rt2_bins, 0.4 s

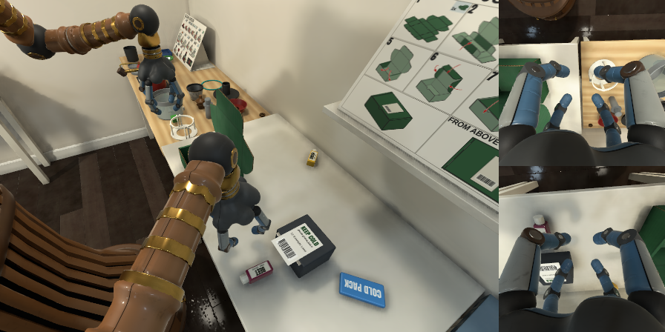R 518 -244 106, 20 5 -98, 71 68 18, 64, tips 0 -42 178, 42 0 179, 0 42 178, -42 0 179. L 475 323 177, 0 0 -100, -71 70 0, 70, tips 0 45 179, 45 0 179, 0 -45 179, -44 0 179. Base. Camera 367 -547 651, 36 62 -70, 88 -47 3

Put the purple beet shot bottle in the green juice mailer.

0 129 58 120 121 118 123 170 128 128 128 128 128 128 128 128 128 128 128 128 128 128 128 128 128 128 164 128 128 128 128 128 128 128 128 128 128 128 128 128 128 128
